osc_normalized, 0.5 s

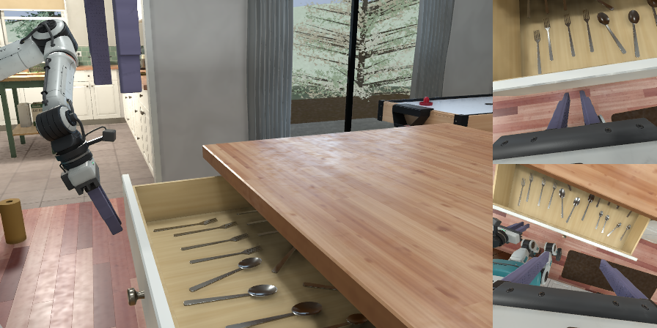R 315 -398 436, 0 0 -100, 0 -100 0, 128. L 368 -74 86, 35 -7 -93, -20 -98 0, 26. Camera 167 -971 478, 51 82 -28, 85 -53 -1

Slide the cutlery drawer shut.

[0.000, 0.000, 0.000, 0.000, 0.000, 0.000, -1.00, 0.082, -0.019, -0.016, -0.003, -0.020, -0.001, 0.60]
